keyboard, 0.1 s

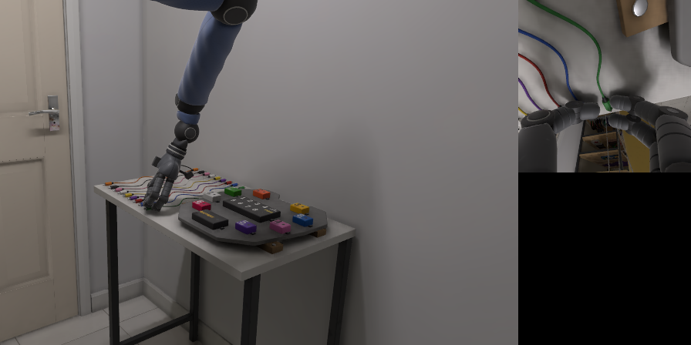R -315 504 1353, -41 89 -20, 35 -5 -93, 13, tips 0 -18 158, 15 17 160, -15 17 160. Base. Camera 1335, 2 27 96, 100 -6 0

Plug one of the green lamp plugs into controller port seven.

> f1
